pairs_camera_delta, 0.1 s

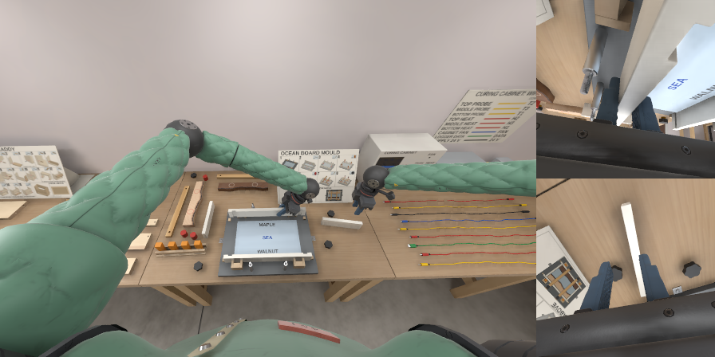R 404 138 818, 0 69 72, -13 72 -68, 33. L 55 163 871, -56 58 59, 2 72 -69, 16. Base. Head 0 46. Camera 830, 0 -69 -72

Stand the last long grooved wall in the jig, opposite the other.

R: position x=+1 y=+0 z=+1 rotation rx=-0.1 ry=+0.0 rz=+0.1 | L: position x=+2 y=+0 z=+0 rotation rx=+0.0 ry=-0.3 rz=+0.2 grip=-15 | base forward=+0 left=+0 turn_left=+0.0 | head pan=+0.1 tilt=-0.1
